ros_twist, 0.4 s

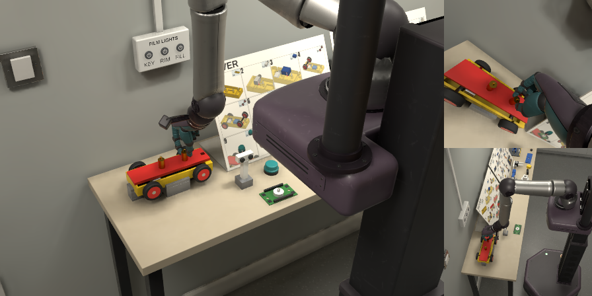R 538 113 91, 0 0 -100, 100 0 0, 0, tips 5 38 123, 21 59 126, 7 45 70, -10 41 62, -21 40 56. Base. Camera -474 590 884, 71 -41 -57, -51 -86 -1

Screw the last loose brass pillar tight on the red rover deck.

twist: {linear: {x: 0.000, y: -0.001, z: 0.000}, angular: {x: 0.00, y: 0.00, z: 0.00}}
gripper: {position: 0.000}
thumb: {thumb_x: -0.012, thumb_y: -0.049, thumb_z: 0.016}
index: {index_x: -0.012, index_y: 0.047, index_z: 0.016}
middle: {middle_x: 0.000, middle_y: 0.000, middle_z: 0.000}
ring: {ring_x: 0.000, ring_y: 0.000, ring_z: 0.000}
little: {little_x: 0.000, little_y: 0.000, little_z: 0.000}
cmd_vel: {linear: {x: 0.000, y: -0.001}, angular: {z: -0.002}}
